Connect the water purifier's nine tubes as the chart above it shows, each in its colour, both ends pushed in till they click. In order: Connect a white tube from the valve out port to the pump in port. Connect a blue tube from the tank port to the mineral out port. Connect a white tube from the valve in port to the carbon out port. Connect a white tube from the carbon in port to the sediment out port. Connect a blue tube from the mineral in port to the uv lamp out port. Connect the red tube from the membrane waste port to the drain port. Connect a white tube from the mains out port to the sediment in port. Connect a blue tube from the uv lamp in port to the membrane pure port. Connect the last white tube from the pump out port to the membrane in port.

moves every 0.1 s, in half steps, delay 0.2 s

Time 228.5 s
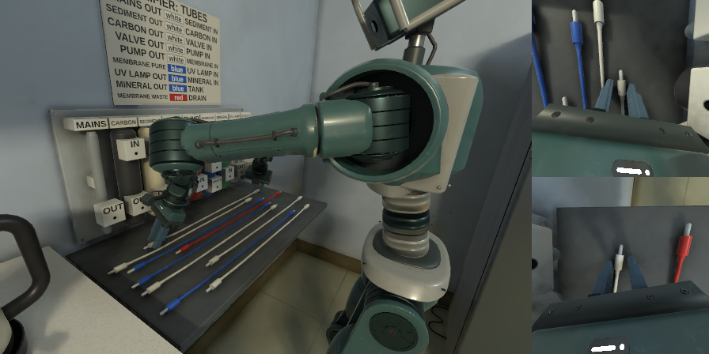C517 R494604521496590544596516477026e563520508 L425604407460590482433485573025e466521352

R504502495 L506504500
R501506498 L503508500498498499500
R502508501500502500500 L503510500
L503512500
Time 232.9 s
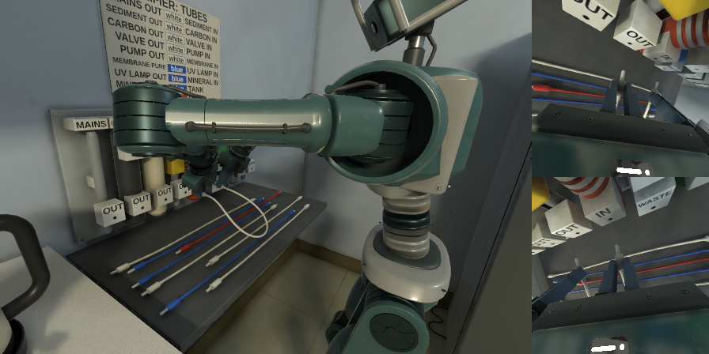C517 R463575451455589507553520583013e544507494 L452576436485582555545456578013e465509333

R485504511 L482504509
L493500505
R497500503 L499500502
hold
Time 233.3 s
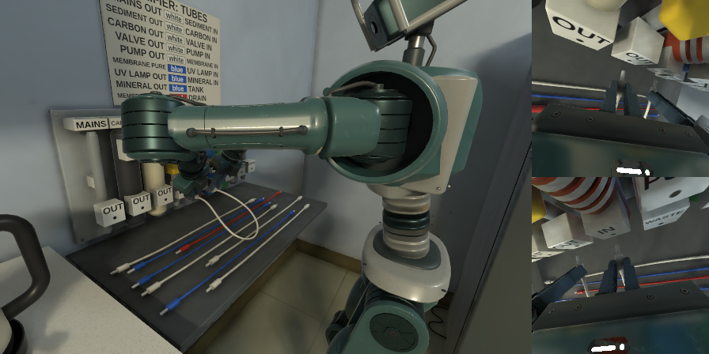C517 R457578455455589507551520584013e542509492 L446579440486581557547455576013e465512337

hold
L500500500
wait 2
L499500502
R496500502 L498498506
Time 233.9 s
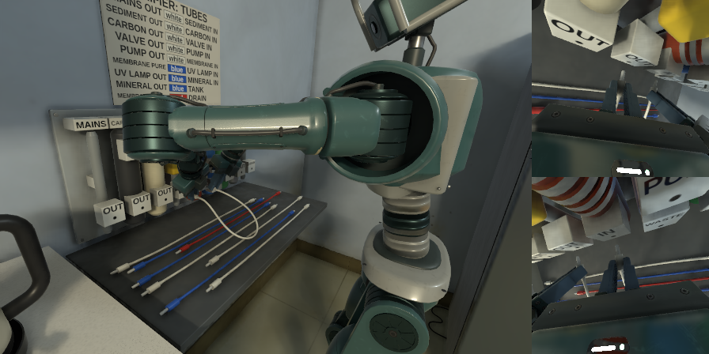C517 R457579455455589507551520584013e542509492 L446579440485581557547455576013e465512337

R492500504 L496498507
R490502502 L495498509
R492502501 L495498509
R493500502 L496498507e499494510
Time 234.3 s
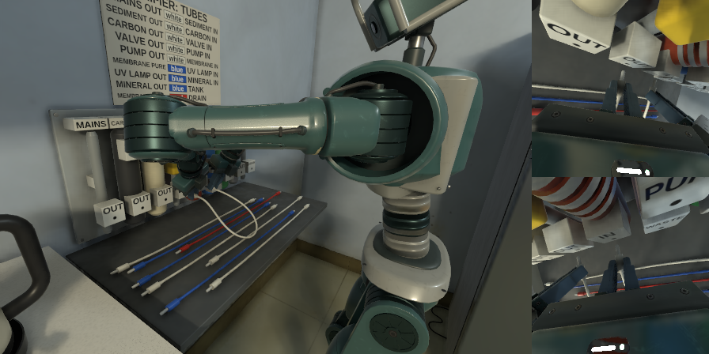C517 R456579456455589507551520584013e542510492 L445579441485581557547455576013e465512338

R492498504 L495498506
R493500505 L493500505
R493502505 L492502504
R490500505 L490500505
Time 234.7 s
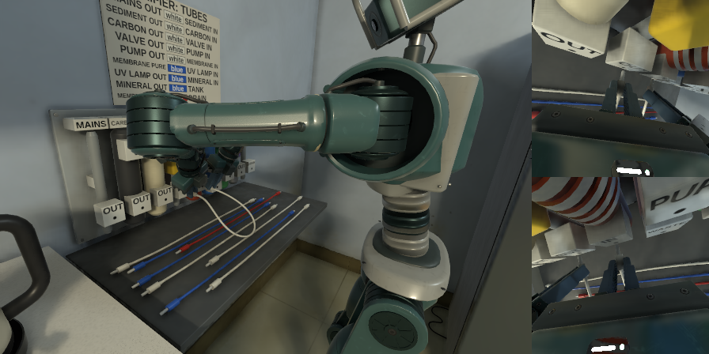C517 R454579456455589507551520584013e541509491 L444578443485581557547455576013e465511340

R490500505 L492498506
R492500506 L492500506
hold
R496498505 L493498502
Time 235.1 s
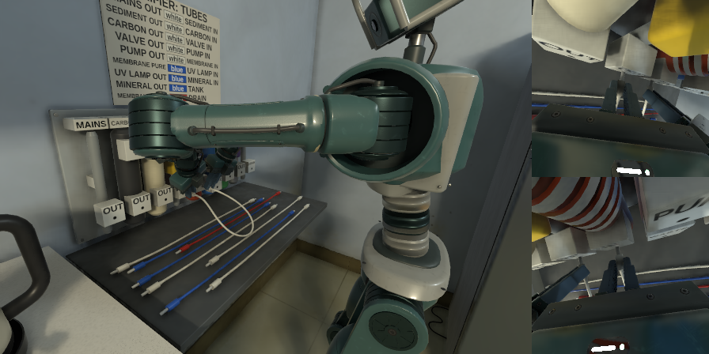C517 R452579457455589506551520584013e540510490 L442579444486581556547455576013e465512341

L496496502
hold
hold
R491498508500500503500 L490498505
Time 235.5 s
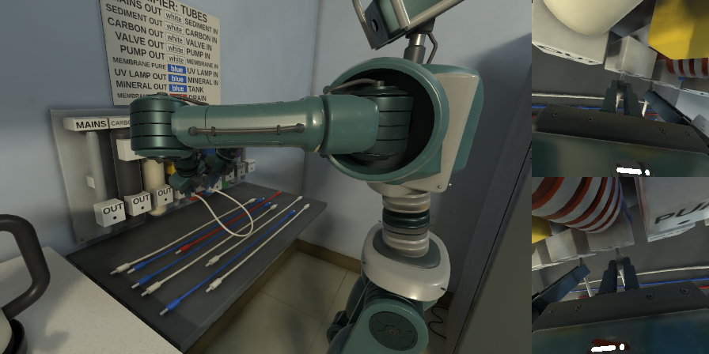C517 R452579457455589506551520584013e540510490 L442579444486581556547455576013e465512342

R485500511 L485498508503498503500
R481500513502502504500 L481498510
R484500513503502505500 L482498509502498504500
R480500514 L480498512
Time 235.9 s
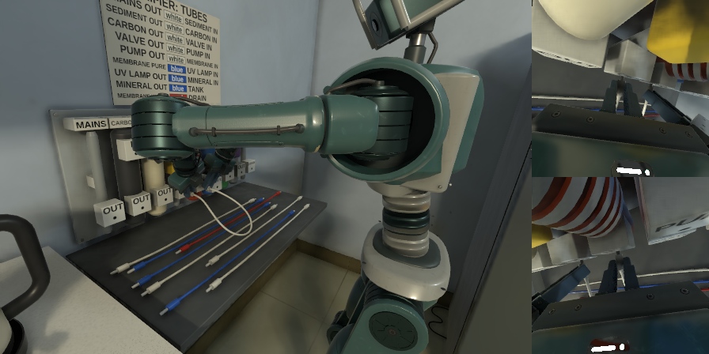C517 R451579458455589506551520584013e540511490 L441579445486581557547455576013e465512343

R476500516503502505500 L476498513503496505500
R476500516
hold
hold
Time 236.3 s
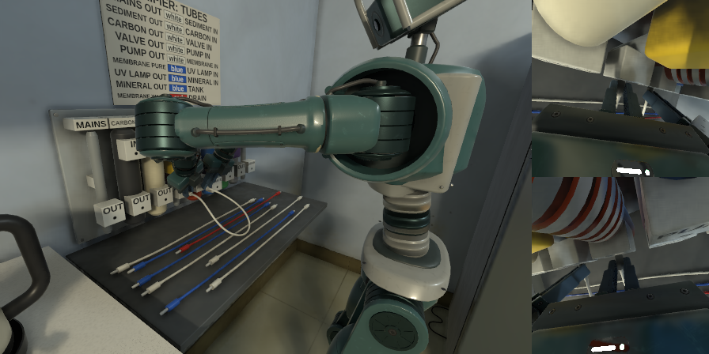C517 R449579459454588507551520584013e539511489 L439579446484581557547456577013e465513344

R494498508500500503500 L493496502502500501500
R502498501500500500500 L501496498500502497500
R504498501500500500500 L503496497
L503496497
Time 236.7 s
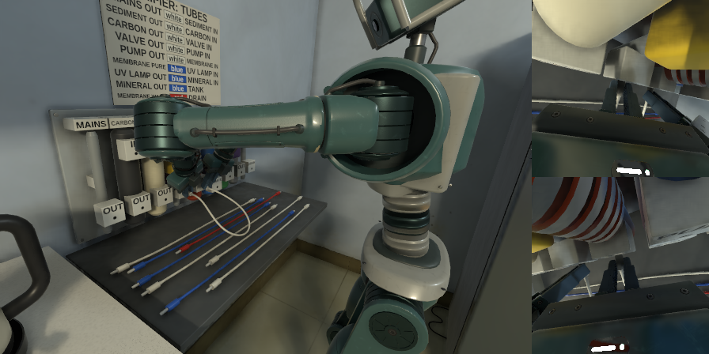C517 R449579459454589506551520584013e539511489 L439579446485581557547456576013e465513344

hold
hold
L501498498
hold
hold
